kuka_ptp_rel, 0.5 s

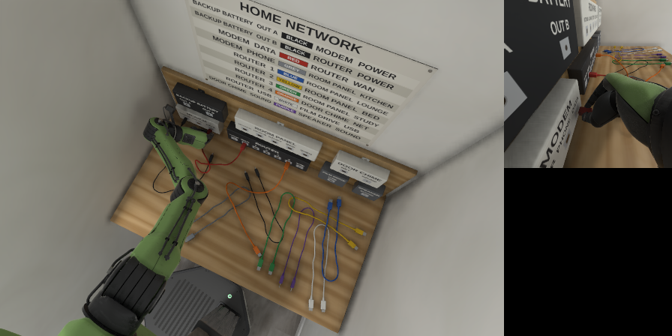R joints 14 46 58 -104 164, 305 -668 871, 2 -58 -81, -100 -5 1, 1, tips 13 36 124, 15 60 126, 7 45 63, -10 43 55. Torso joints 763. Base. Camera -133 -318 2063, 17 -26 -95, -84 -55 -1

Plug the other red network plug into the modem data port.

PTP_REL {A1 1.83, A2 0.08, A3 -1.53, A4 0.14, A5 -0.74}
GRIP(0.0)
